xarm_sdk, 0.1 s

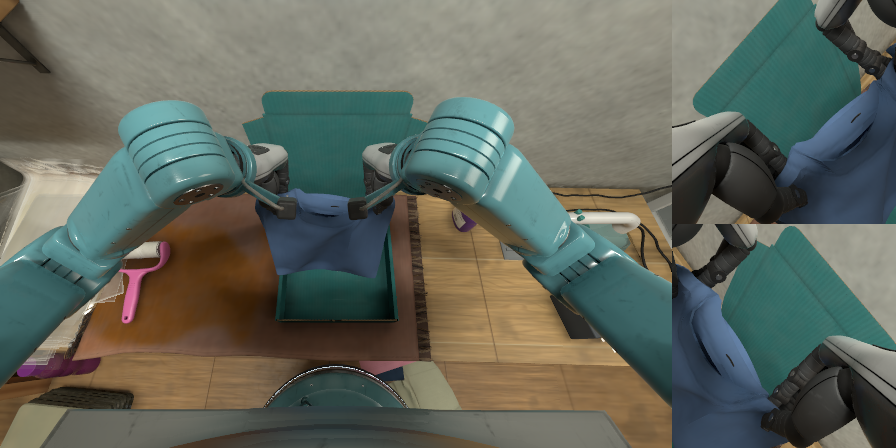R 509 -64 342, -11 -1 -99, 97 23 -11, 1, tips 16 30 124, 21 45 124, 5 46 125. L 506 95 344, -11 0 -99, -98 18 10, 2, tips 16 -29 124, 21 -46 124, 4 -46 125. Base. Head 0 65. Camera 285 0 725, 42 0 -91, 0 -100 0
right.set_servo_cartesian([508.8, -64.4, 342.1, -173.6, -0.8, 103.4])
right.set_gripper_position(7)
right.move_thumb(15.6, 29.6, 124.0)
right.move_index(21.0, 44.7, 123.7)
right.move_middle(4.7, 46.1, 124.8)
left.set_servo_cartesian([506.3, 95.4, 343.9, 174.0, -1.3, -100.4])
left.set_gripper_position(14)
left.move_thumb(15.9, -29.1, 124.0)
left.move_index(21.1, -45.6, 124.0)
left.move_middle(4.2, -45.8, 124.5)
base.move(0.0, 0.0, 0.0)
head.move(0.1, 65.1)

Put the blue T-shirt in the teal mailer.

right.set_servo_cartesian([484.5, -73.8, 321.2, -172.4, -1.7, 102.9])
right.set_gripper_position(0)
right.move_thumb(19.4, 64.6, 108.9)
right.move_index(17.6, 24.8, 112.8)
right.move_middle(5.1, 35.1, 118.3)
left.set_servo_cartesian([482.0, 84.6, 322.2, 172.3, -1.6, -100.9])
left.set_gripper_position(0)
left.move_thumb(19.6, -64.8, 108.6)
left.move_index(17.6, -25.2, 111.9)
left.move_middle(4.9, -35.2, 118.1)
head.move(0.3, 65.1)
